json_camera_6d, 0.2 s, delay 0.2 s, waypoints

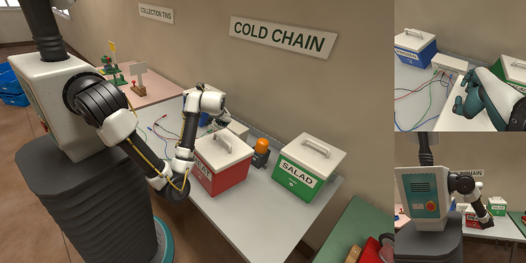R 71 -37 881, -31 53 79, 81 -29 51, 14, tips 17 26 107, 17 68 108, 6 44 74, -10 40 67, -21 39 60. Base. Camera 771, 4 -80 -60
{"arm": {"position": [0.071, -0.037, 0.881], "rotation": [-0.503, -0.795, 0.340, 0.807, -0.291, 0.513], "gripper": 0.014, "thumb": [0.017, 0.026, 0.107], "index": [0.017, 0.068, 0.108], "middle": [0.006, 0.044, 0.074], "ring": [-0.010, 0.040, 0.067], "little": [-0.021, 0.039, 0.060]}, "base": [0.000, 0.000, 0.000]}

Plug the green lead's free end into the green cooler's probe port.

{"arm": {"position": [0.070, -0.037, 0.880], "rotation": [-0.503, -0.795, 0.340, 0.807, -0.292, 0.513], "gripper": 0.014, "thumb": [0.017, 0.026, 0.106], "index": [0.018, 0.067, 0.108], "middle": [0.006, 0.044, 0.075], "ring": [-0.010, 0.041, 0.066], "little": [-0.021, 0.039, 0.060]}, "base": [-0.002, 0.056, 0.036]}
